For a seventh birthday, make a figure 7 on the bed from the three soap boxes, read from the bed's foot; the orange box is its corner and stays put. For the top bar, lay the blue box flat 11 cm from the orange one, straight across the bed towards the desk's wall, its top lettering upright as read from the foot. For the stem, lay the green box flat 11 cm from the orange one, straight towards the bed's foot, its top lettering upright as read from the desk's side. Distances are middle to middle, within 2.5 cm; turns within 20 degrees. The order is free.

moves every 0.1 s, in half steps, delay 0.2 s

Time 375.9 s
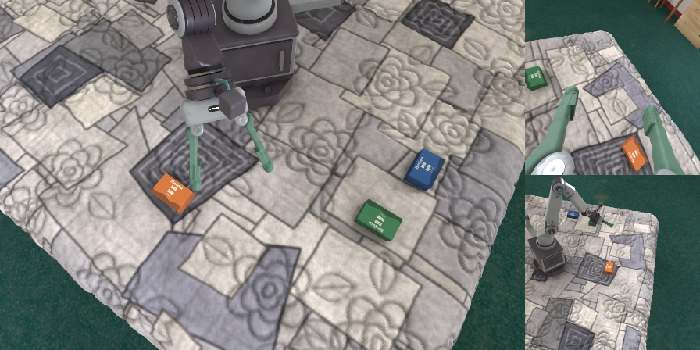C570 R486604286517569429404497473100

hold
R506504499501498497500
R520512498503494496500
R541524496504486491500
R563538495508478485500
R583550493511470478500
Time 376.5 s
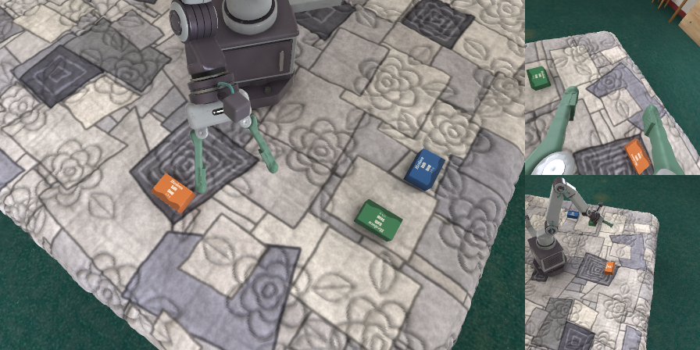C570 R489606286521569431405500470100

R598558492513466474500
R605560493517464473500
R608560494518462474500
R608558494521464480500
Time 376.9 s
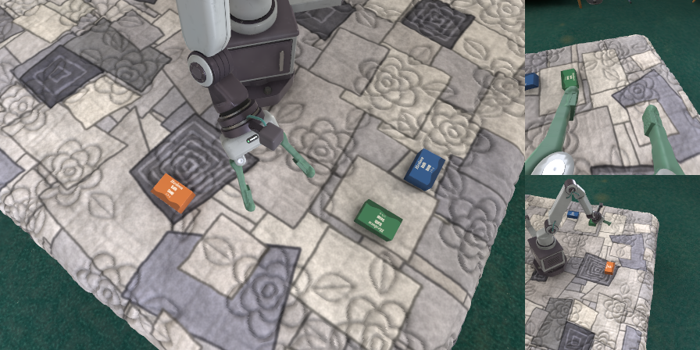C570 R508617285547569445415519450100

R608558494522466486500
R606558494521468493500
R599558494520470503500
R592558493518474515500
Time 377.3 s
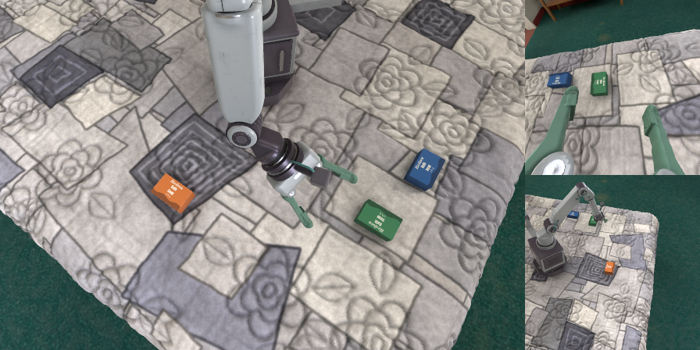C570 R531630283568568472435538435100

R583554493512478526500
R571550493504482532500
R562548493495486537500
R558548493489490538500
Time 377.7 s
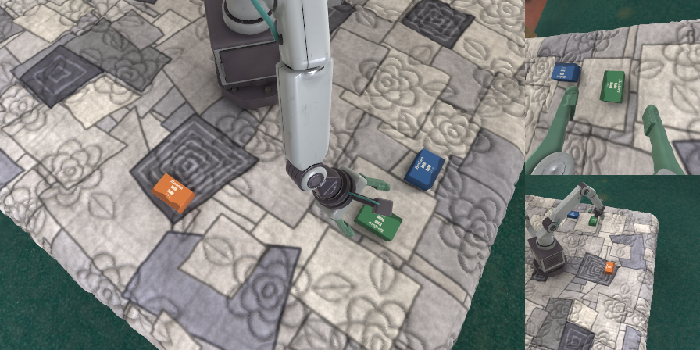C570 R551643283560579494443538427100

R553544494483492536500
R545538494480492529500
R536530494480494522500
R523522496485496515500
